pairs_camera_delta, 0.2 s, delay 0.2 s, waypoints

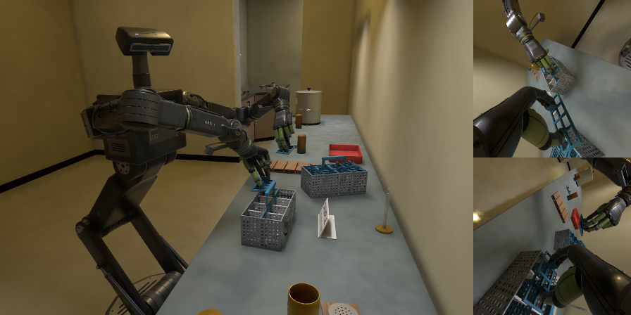R 88 76 1061, 44 89 5, 34 -22 91, 53, tips 15 12 125, 23 80 126, 6 80 125, -10 43 56, -22 42 51. L 198 -51 1264, 34 93 15, 36 -27 89, 53, tips 15 -13 124, 23 -81 126, 6 -81 125, -10 -42 56, -22 -42 51. Base. Camera 530, -3 -96 -29

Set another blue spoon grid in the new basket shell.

R: position x=+7 y=+13 z=+0 rotation rx=-1.1 ry=-0.1 rz=-1.4 grip=-15 thumb thumb_x=+1 thumb_y=+23 thumb_z=-3 index index_x=-1 index_y=-11 index_z=-1 middle middle_x=+0 middle_y=-11 middle_z=-2 ring ring_x=+0 ring_y=-1 ring_z=+0 little little_x=+1 little_y=-1 little_z=+2 | L: position x=+0 y=+0 z=+0 grip=-15 thumb thumb_x=+1 thumb_y=-23 thumb_z=-4 index index_x=-1 index_y=+12 index_z=-1 middle middle_x=-1 middle_y=+11 middle_z=-2 ring ring_x=+0 ring_y=+0 ring_z=+0 little little_x=+0 little_y=+0 little_z=+0 | base forward=+0 left=+0 turn_left=+0.0
